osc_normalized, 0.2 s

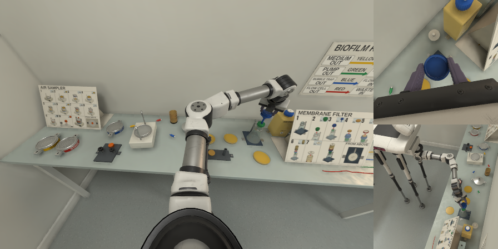R 845 -392 237, 44 -27 -86, -54 -84 -1, 50. Base. Camera 253 7 647, 74 6 -67, 8 -100 0

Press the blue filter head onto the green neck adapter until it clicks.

[0.000, 0.000, 0.000, 0.000, 0.000, 0.000, 0.28, 0.000, 0.000, 0.000]
